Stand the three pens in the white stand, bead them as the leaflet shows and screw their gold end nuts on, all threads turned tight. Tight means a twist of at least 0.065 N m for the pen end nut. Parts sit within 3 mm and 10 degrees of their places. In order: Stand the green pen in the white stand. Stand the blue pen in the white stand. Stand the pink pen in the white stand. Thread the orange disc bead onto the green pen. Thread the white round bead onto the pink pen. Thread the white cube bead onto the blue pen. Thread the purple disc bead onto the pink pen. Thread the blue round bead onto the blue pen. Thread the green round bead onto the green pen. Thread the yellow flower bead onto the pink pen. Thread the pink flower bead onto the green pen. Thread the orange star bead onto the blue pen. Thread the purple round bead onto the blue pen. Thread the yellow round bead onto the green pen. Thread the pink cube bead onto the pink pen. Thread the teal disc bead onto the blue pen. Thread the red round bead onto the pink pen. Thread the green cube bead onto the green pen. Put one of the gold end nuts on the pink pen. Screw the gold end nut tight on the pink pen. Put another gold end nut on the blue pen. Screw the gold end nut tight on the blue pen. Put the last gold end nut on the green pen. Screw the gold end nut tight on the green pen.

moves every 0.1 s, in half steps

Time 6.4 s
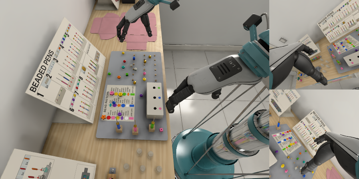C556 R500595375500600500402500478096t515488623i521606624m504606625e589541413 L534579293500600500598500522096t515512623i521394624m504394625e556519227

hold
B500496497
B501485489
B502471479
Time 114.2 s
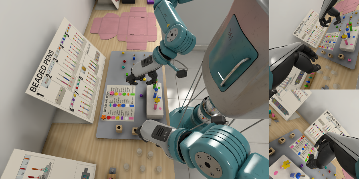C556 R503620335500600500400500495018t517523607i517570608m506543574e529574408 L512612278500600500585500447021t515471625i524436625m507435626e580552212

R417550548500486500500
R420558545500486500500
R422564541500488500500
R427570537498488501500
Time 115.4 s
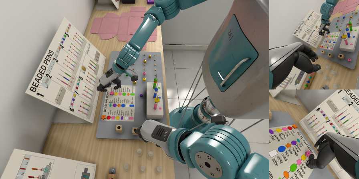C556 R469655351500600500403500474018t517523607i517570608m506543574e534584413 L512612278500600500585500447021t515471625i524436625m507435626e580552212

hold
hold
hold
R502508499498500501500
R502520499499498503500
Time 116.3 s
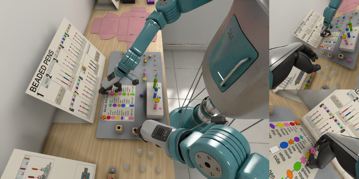C556 R469662351498600499404498474018t517523607i517570608m506543574e536588411 L512612278500600500585500447021t515471625i524436625m507435626e580552212

hold
R500504500
R500502500t500503500i500497500
Rt501505500i501495500
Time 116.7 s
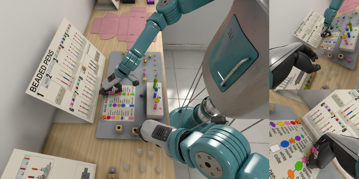C556 R469663351497600499404497473018t517523607i517570608m506543574e536589411 L512612278500600500585501447021t515471625i524436625m507435626e580552212

Ri501495500
Ri501495500
Ri500495500
Rt500502500i500495500
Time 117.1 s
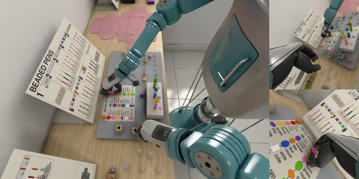C556 R469663351497600499404497473011t518527607i518564608m506543574e536589411 L512612278500600500585501447021t515471625i524436625m507435626e580552212

Rt500503500i500495500
Rt500504500i501495500
Rt500501500i500499500
Rt500500499i500499499m500500499
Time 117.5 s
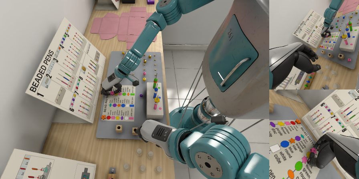C556 R469663351497600499404497473008t518529607i518560609m506543574e536589411 L512612278500600500585501447021t515471625i524436625m507435626e580552212

Rm500500498
Rm500500497
hold
hold
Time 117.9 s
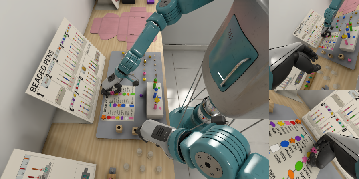C556 R469664351497600499404497473008t518529606i518560608m507543571e536589411 L512612278500600500585500447021t515471625i524436625m507435626e580552212

R500490500501500497500e492486502
R500474500
R510450502501504497500
R526432503501506497500
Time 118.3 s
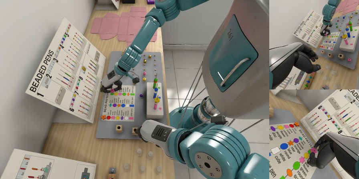C556 R471656351499600500403499475008t518529606i518560608m507543571e535586413 L512612278500600500585500447021t515471625i524436625m507435626e580552212

R543418501499508498500
R558412500499510498500e495468547
R574414501502512499500e497470542
R583420501502512499500e499476534
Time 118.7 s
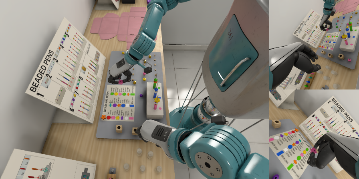C556 R484638351499600500402499482008t518529606i518560608m507543571e534580423 L512612278500600500585501447021t515471625i524436625m507435626e580552212

R589428500499512498500e499482525
R593434498499512498500e499484516
R598442500501510497500e499490507
R599448502502510499500e497496499
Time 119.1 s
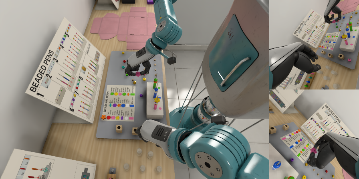C556 R504625351499600499400499490008t518529606i518560608m507543571e534577428 L512612278500600500585501447021t515471625i524436625m507435626e580552212

R597458502502512499500e496502491
R589468502502510499500e496506484
R568482502501506497500e499508485
R544492503501504497500
